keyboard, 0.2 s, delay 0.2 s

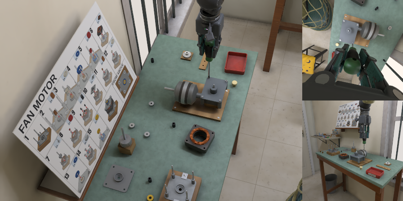R 103 1036 970, 1 100 0, -93 1 37, 31. Camera 1278, -8 80 59, 100 9 0

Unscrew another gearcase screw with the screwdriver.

> d1 q15 x11
